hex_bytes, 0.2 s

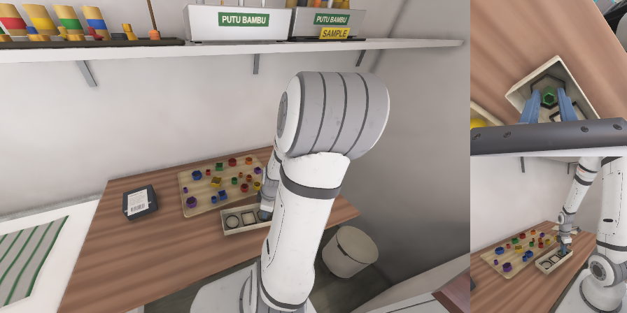R 131 615 385, 0 100 1, -30 0 -95, 26. Base. Camera 645, 0 62 79, 100 0 0

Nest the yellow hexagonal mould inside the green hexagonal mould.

7FD7FA763800800800C2F800800800
